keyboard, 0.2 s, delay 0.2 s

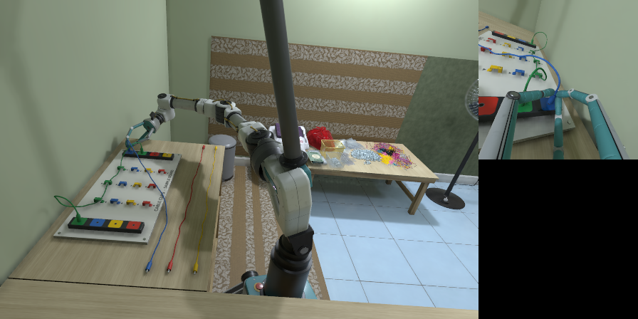R -476 667 1241, -46 30 -84, -86 10 51, 3, tips 0 -15 199, 2 0 199, -5 3 199. Base. Camera 732, 4 49 87, 100 -8 0

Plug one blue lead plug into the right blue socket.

> a1 f4 z3
